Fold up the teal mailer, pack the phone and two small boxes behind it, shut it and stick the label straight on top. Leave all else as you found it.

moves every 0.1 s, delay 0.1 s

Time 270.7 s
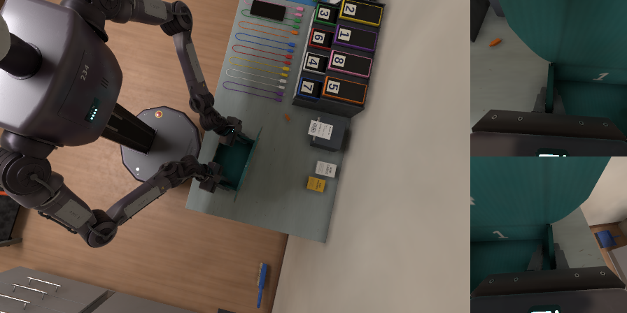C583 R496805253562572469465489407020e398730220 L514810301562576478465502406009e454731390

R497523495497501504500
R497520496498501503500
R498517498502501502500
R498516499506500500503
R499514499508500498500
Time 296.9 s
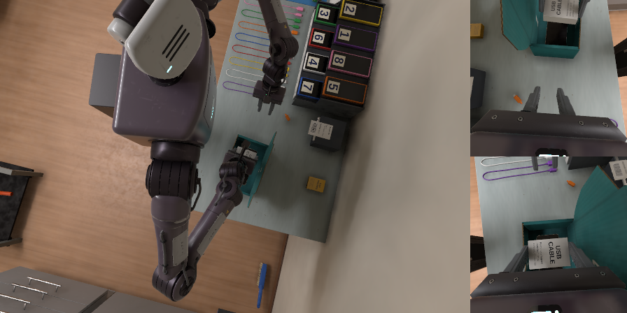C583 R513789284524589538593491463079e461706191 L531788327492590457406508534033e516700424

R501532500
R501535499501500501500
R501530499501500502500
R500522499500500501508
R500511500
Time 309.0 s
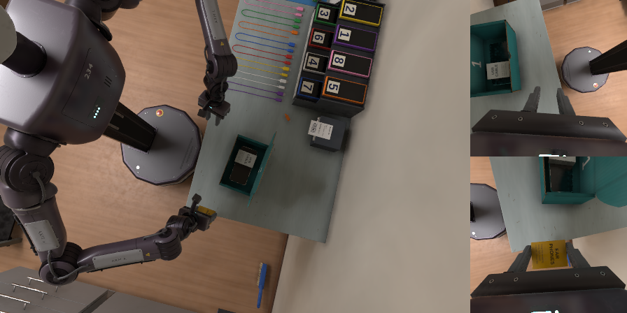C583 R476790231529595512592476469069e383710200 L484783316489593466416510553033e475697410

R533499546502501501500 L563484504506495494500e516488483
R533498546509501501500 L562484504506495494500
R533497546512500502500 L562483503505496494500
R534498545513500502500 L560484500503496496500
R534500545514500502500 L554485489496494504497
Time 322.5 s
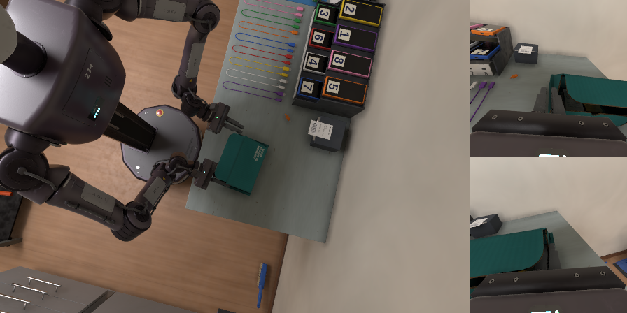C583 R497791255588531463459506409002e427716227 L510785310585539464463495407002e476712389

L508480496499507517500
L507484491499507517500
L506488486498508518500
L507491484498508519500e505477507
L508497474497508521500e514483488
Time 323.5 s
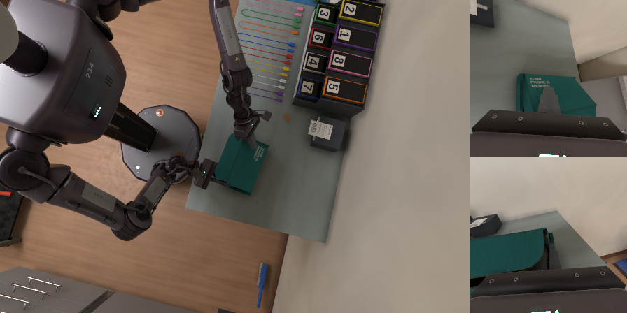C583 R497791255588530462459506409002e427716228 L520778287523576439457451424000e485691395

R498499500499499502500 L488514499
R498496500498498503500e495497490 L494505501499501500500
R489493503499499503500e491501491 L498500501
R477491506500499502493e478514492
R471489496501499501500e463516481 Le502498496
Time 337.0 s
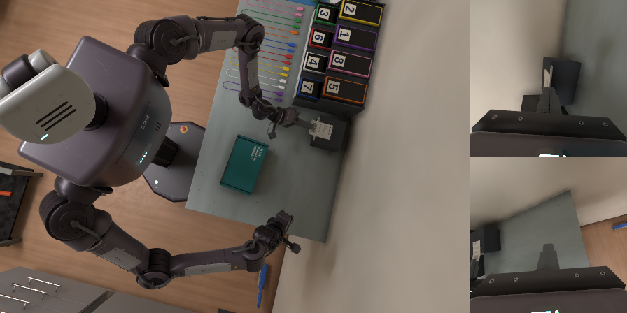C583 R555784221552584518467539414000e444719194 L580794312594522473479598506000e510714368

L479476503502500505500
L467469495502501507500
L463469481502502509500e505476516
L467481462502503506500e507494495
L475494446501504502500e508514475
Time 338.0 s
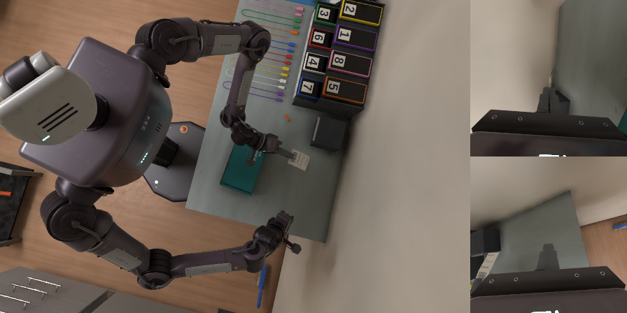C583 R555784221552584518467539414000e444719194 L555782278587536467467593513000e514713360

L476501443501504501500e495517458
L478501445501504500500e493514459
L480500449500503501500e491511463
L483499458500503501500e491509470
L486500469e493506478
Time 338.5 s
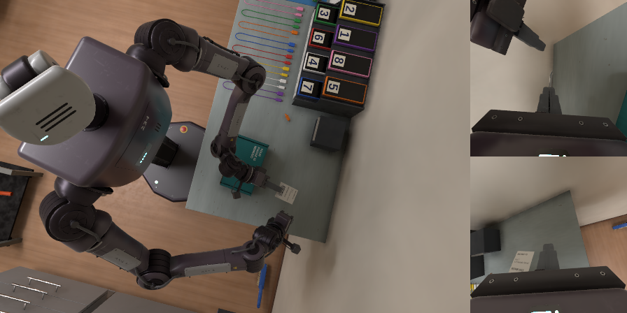C583 R555784221552584518467539414000e444719194 L544782246584537461467593516000e510722337

L492500484
L497499496
L499499501
hold
hold
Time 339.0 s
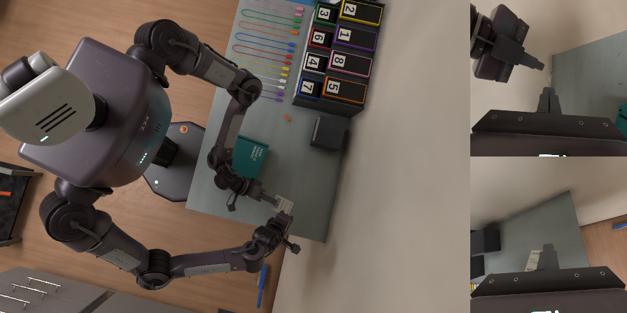C583 R554784221552584518467539414000e444719194 L540782237584537460467593517000e508723330

hold
L500499502
hold
hold
hold
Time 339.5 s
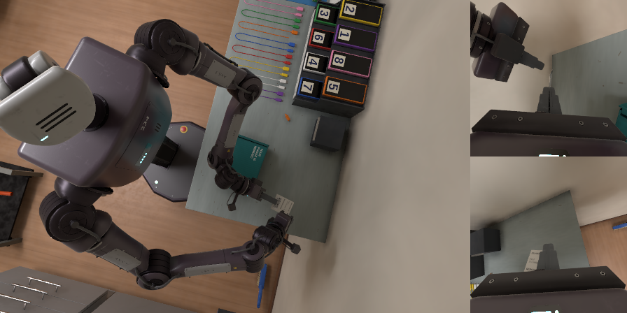C583 R555784221552584518467539414000e444719194 L540782238584537460466593517000e508723331

B497500501
B487501504
B473503508
B460505511
B450505514
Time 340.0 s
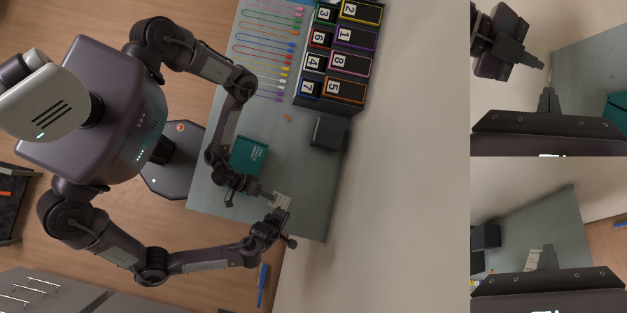C583 R550785226551584519468539413000e440719197 L536783243584538462466593516000e503723335

B443506516
B440506517
B442506516
B448505515
B456504513
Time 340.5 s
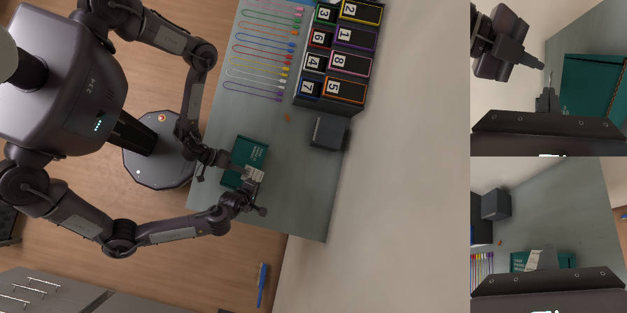C583 R525784252551583522474539411000e419719214 L510782268587537466466593514000e474723356

B466503510
B479502506
hold
hold
hold
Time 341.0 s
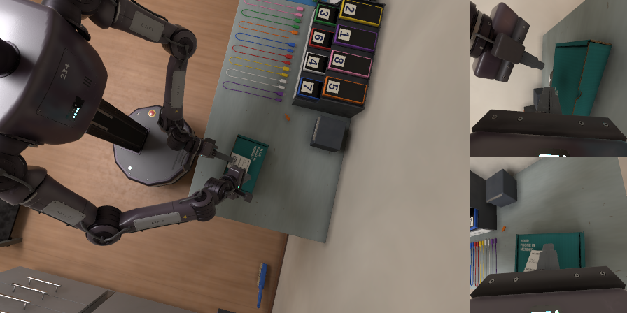C583 R515784262550584523476538411000e409719223 L499782277587537469465593513000e458723366

hold
hold
hold
hold
hold
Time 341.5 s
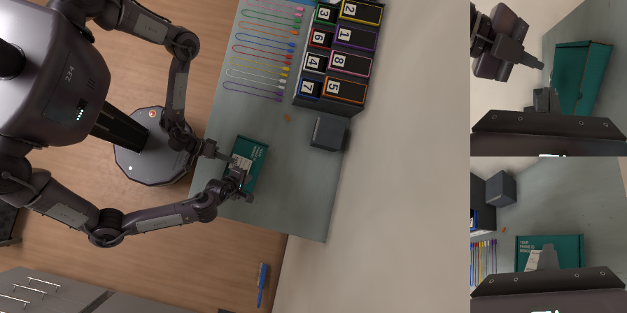C583 R516784261550583523476539411000e408719222 L500782277587537469465593513000e459723366

hold
hold
R501501505 L501503500499500498500
R502503510 L502506500498500495500
R504506514 L504509500498501493500
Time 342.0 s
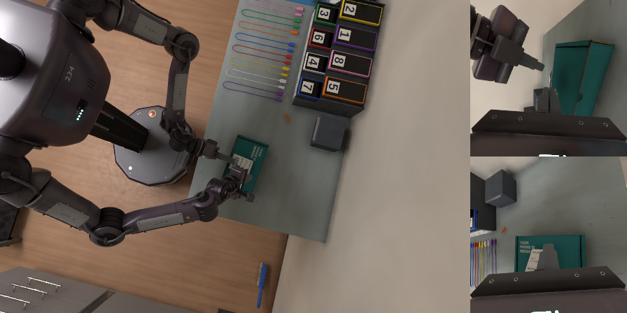C583 R517785263550584523476539411000e409719223 L501784276588535468467594512000e458724365

R506508517 L506511499497501493500
R507511518 L506513500497501493500
R507513517 L504515500498501494500
R504514511 L501513501
R500514505 L498510501
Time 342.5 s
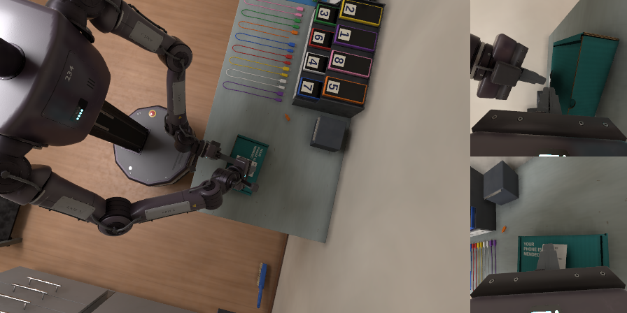C583 R521791271550584523476539411000e413720231 L504791276591523466479597508000e452728359

R498512502 L498505500
R499508501 L499501500500500500511
R499504500 L499499501
hold
hold
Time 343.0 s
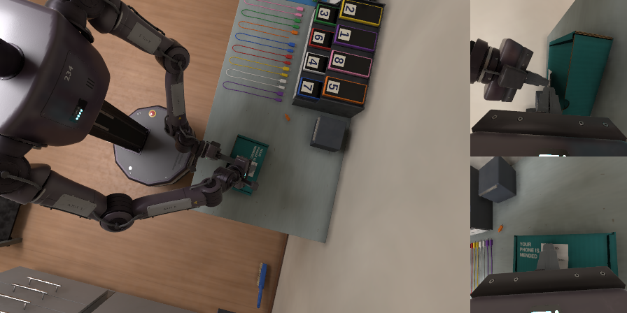C583 R521796272550583523477539411000e414721233 L504793276591523466479597508005e450730358

hold
hold
L497499502
L486499506
L475501510500502501500
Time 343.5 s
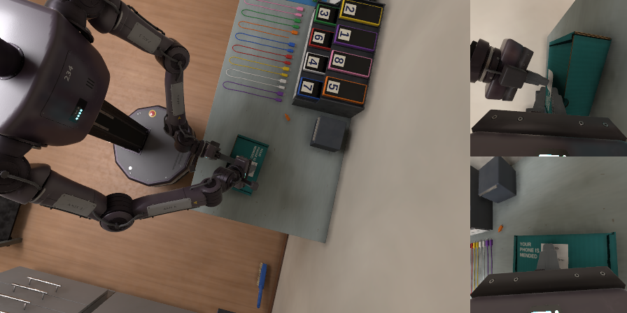C583 R521796272550583523477539411000e414721233 L502793277591523466479597508011e450730358

L474506511501510502500e508496518
L480511510501519501500
L488517509501524501500e514490533
R498502500 L496516505500525501500e512489528
R494502502500500501500 L503513500500520501500e510490516
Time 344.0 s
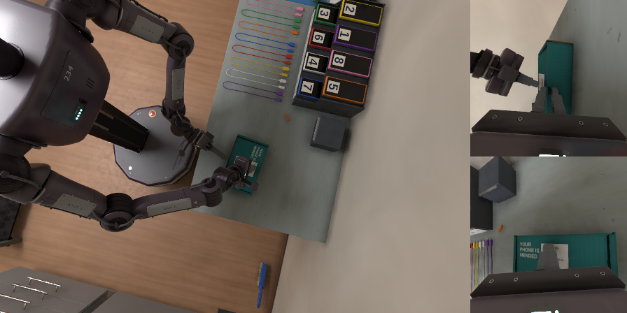C583 R521796272550583523477539411000e414721233 L492799281577525441480597516011e454728370

R489503504501500502500 L506511498500515501500e506494508
R481504507502499504500 L504506498500509500500e503498504
R474505509503498506500 Le501499501
R471505510503498507500
R471505509503498507500
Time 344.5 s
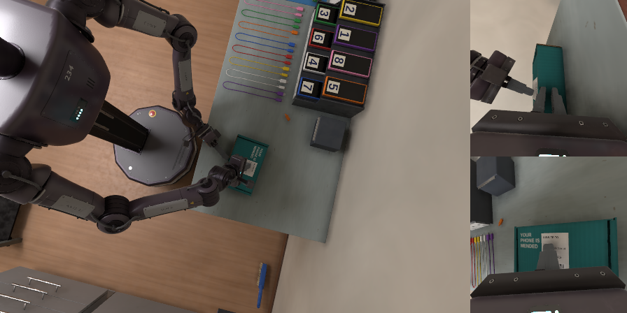C583 R514796274546585526475540412000e412723232 L494803281564525427483597519011e457725375

R473505509503498508500
R477504508502498508500
R485504505
R493503502501500502500
hold
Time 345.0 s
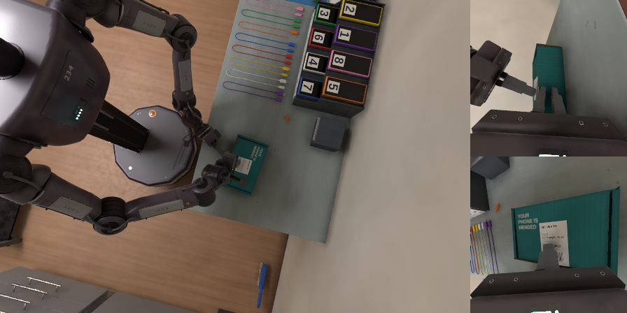C583 R505796278538588530474541413000e408724230 L494803281564526427483597519011e457725375

hold
R494491500e503496496 L495495511
R492479497500499501516 L491490523500499500513
R489470487 L494481532e505486533
R482471478500500500532 L500473535500500500526e504482543
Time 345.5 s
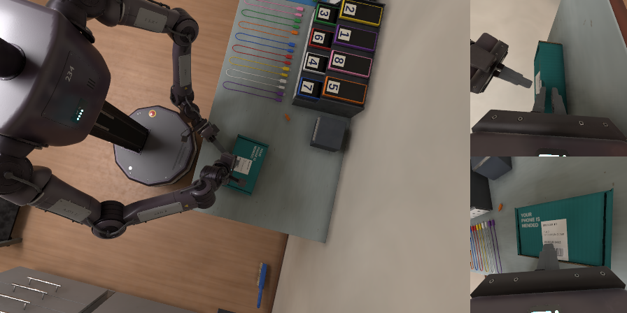C583 R503791276537588530474541413000e407724228 L492800288564526428482597519011e458723379

R478473472 L504469536e504476543
R478475470500500500540 L505469536500500499534e505473538
R478477470 L506470535e503472535
R479480472500500501519 L506473533500500500511e495474537
R483482477 L505477527e492479531
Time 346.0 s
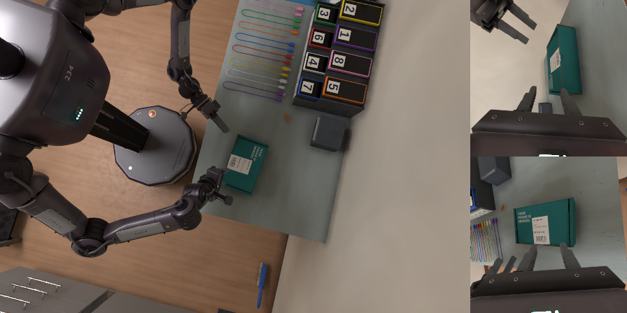C583 R492777261537588530473541413053e397721215 L495783308565526428483597520054e460710402

R487487484 L502483520
R493493492 L501490510
hold
R500500499
hold
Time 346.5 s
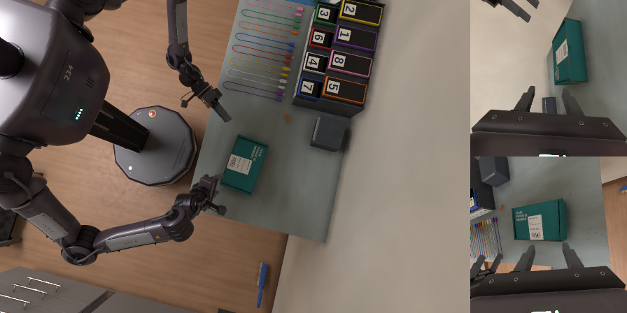C583 R488772255536588530473541413055e392718210 L496777315565526428483597520055e457702412

hold
hold
hold
L498500500
hold
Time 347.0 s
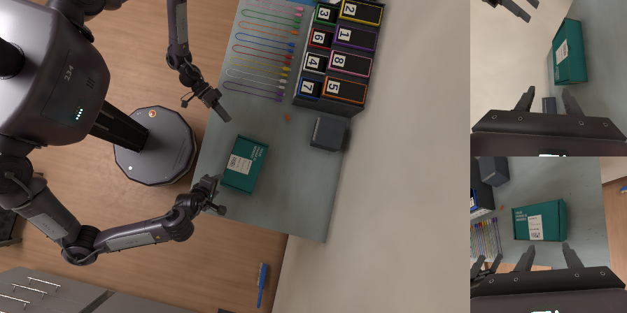C583 R488772255536588530473541413055e392718210 L496777315565526428483597520055e457703412

hold
hold
R505504506500500499460 L505503495502499502460
R512510512500500499460 L511508490505498505460
R517515517499500498460 L517512486507496508460
R521517520499500498460 L521514483508495509500
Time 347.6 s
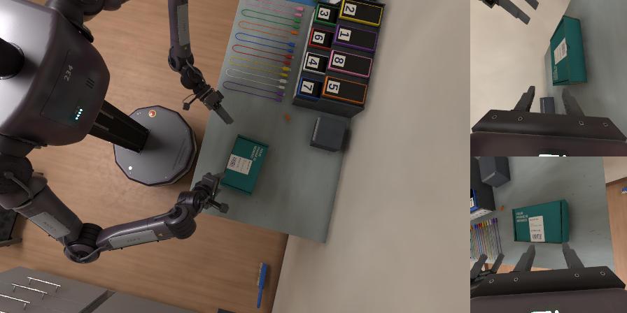C583 R490775257537588530473541413053e394719212 L498780313565531430479595523055e458703411

R522519521499501498462 L521516482509495509460
R522519521499501497500 L521516482510495509500
R522519522499501497500 L519517484509495509500e514500478
R522518521499500497500 L517518486508496508500
R519519519499500497500 L512519491505498505500
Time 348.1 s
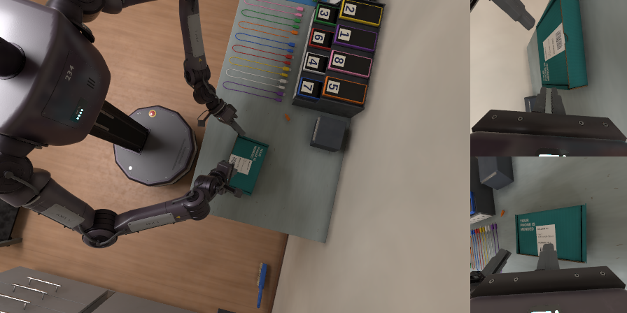C583 R503785269541587528474540412000e404723223 L511789303564552443461585534002e465703402

R515520515499501498500 L506516496
R508518509 L500509499
R501514503 L498502500
R499508499
R502502498
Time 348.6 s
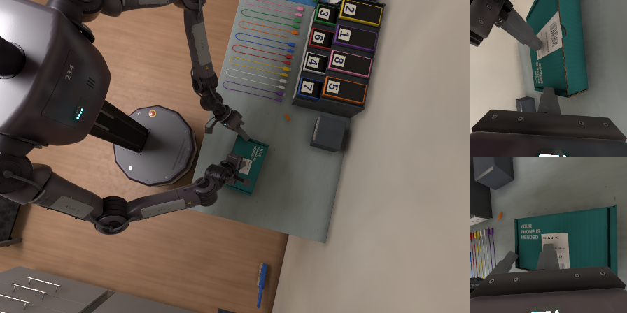C583 R511796276543586527475540412000e409724231 L515795301562557447456582537000e466705396

R505501497
R508500496
R511501494
R510501495
hold
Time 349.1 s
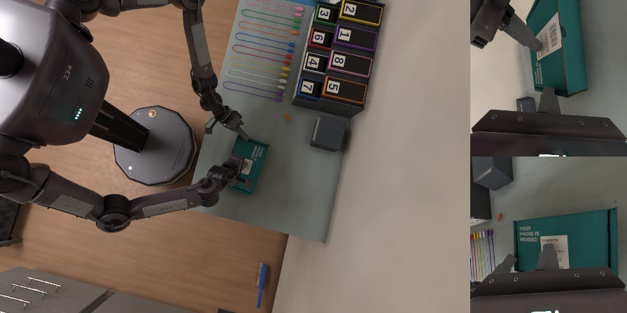C583 R513796275543586527475540412000e412723232 L515795300563557447457582537000e466705396

hold
hold
hold
R502497499 L486493501499500499500
R503493498500500499500 L473487499497501496500
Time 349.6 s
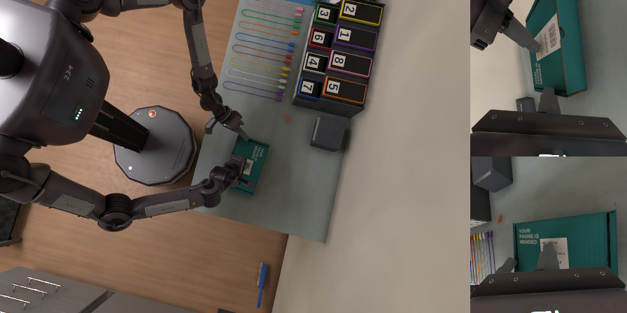C583 R514796274543586527475540412000e413722233 L514795300563557447457582537000e466705396

R507493497499499498500 L461491491493503492500
R509496497499499497500 L455501483490505488500
R507501498 L462514473488506486500e486538465
R504504498499500498500 L477523466487506486500e481542453
R502505498 L492521468490505490500
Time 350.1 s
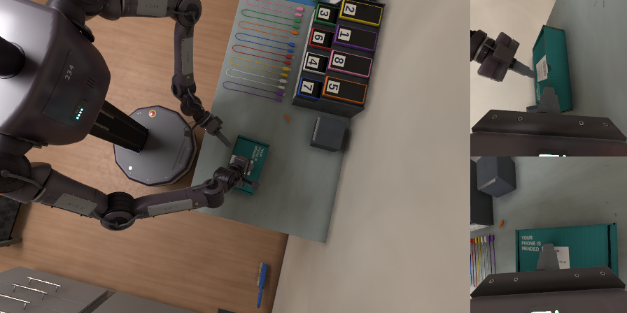C583 R519795273545585526477540411000e415721234 L496797291566535434475594525000e461716391

R500504499500500500500 L503515477495503495500
R495503501501500501500 L505507488
R491504502501499502500
R483504505501499504500 L500500500
R476506507502498506500
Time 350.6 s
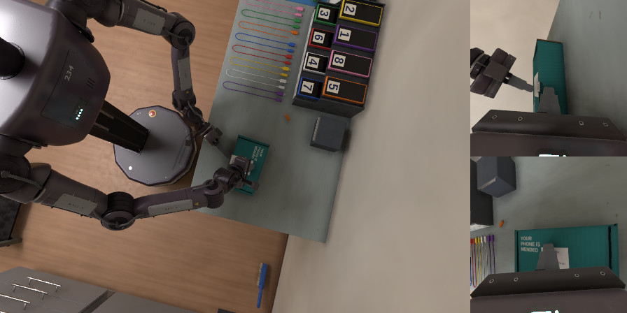C583 R518796273545585527477540411000e415721234 L496802283566525429483597519000e455726378

R474506508503498508500e497500497
R473507507502498508500
R473507507502498507500
R473507508502498507500
R476507507502498507500
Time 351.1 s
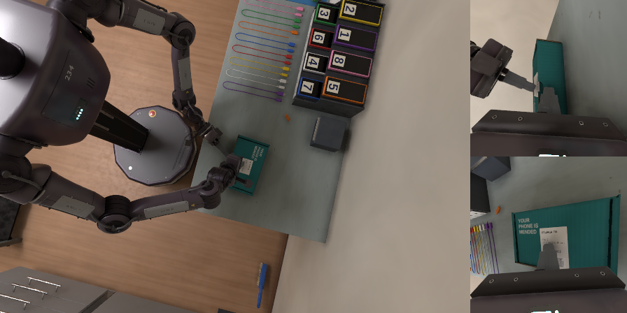C583 R508796277535588532475542413000e412722232 L496803283566526429483597519000e455726378

R480507506502498506500
R486506504
R490506502
hold
R492505501500500502500
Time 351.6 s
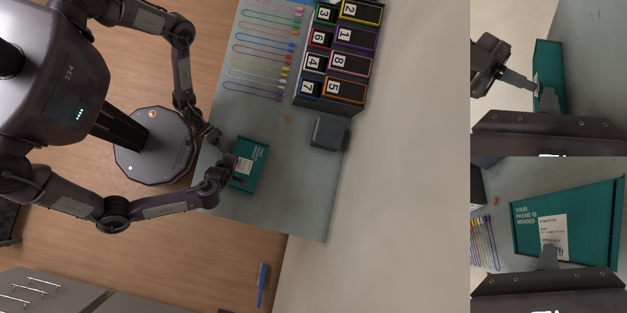C583 R503797278531589534474542413000e411723231 L496803283566526429483597519000e455726378

hold
hold
R492493500 L494495511
R491481497500499502516 L490490523500500500517
R489472487 L493481532
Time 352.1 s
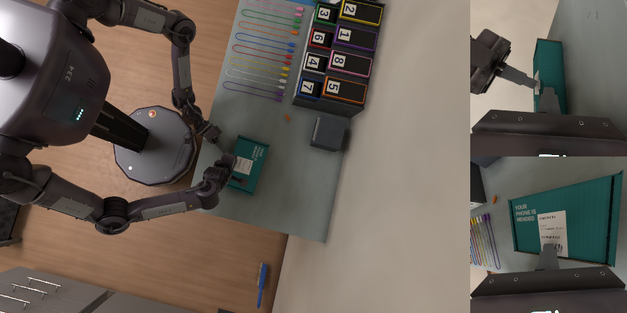C583 R501795278529589534474542413000e410723231 L495801286566526429482597519000e455725379

R483471478500500501532 L499473536500500500532e512476533
R479473472 L504470537e512471534
R478475469501500500536 L505470536500500500540e507472535
R478477469 L505470535e498474540
R479479471500500500515 L504471533500500499519e494475537
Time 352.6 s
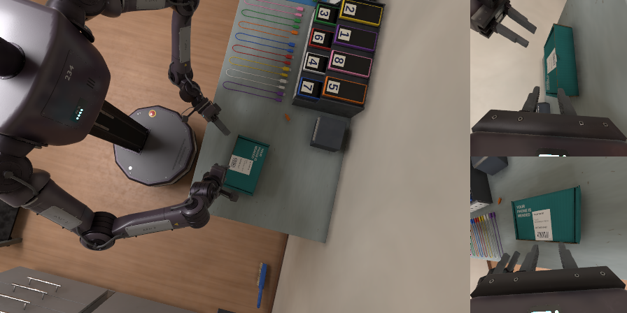C583 R492780264529589534474542413047e402721220 L495787306566527430482596519043e460712398

R483482477e489487480 L503476527
R487488484e494485482 L503483520
R493494491e498490490 L502492510
R498498497 L500497502
hold
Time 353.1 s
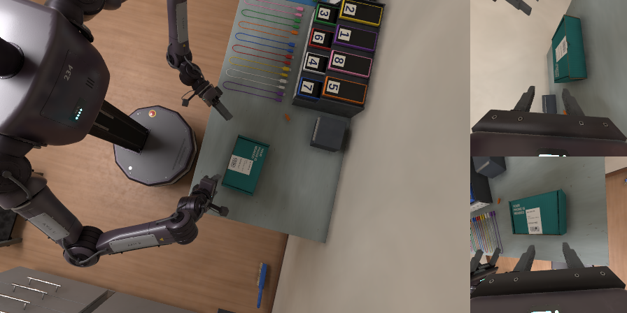C583 R485773255529589534473542413055e395716210 L497778317566526430483597519055e457702412

hold
hold
hold
hold
L499500500
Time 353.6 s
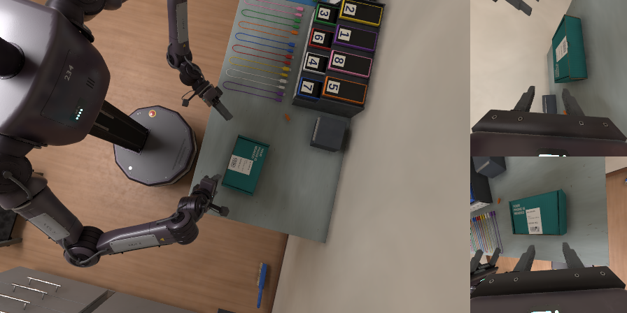C583 R486773255529589534473542413055e395716210 L497777317566526430483597519055e457702412

hold
hold
hold
hold
hold
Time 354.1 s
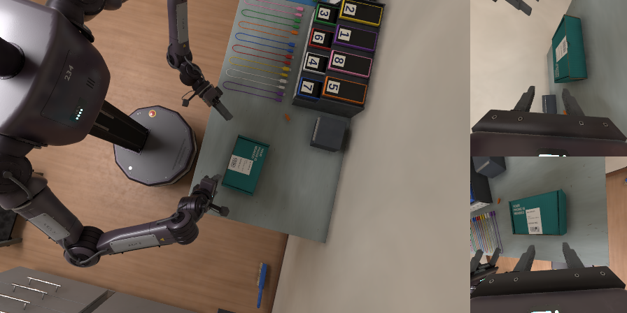C583 R486773255529589534473542413055e395716210 L497778317566526430483597519055e457702412

hold
hold
hold
hold
hold
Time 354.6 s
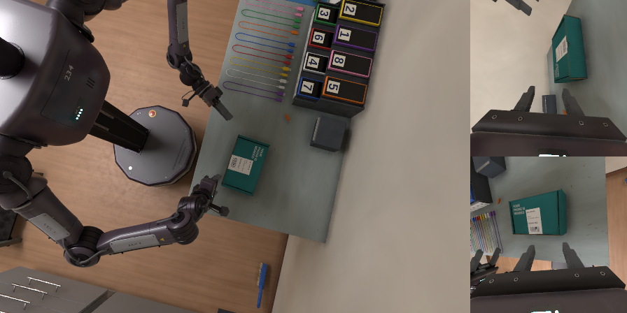C583 R486773255529589534473542413055e395716210 L497778317566526430483597519055e457702412

done
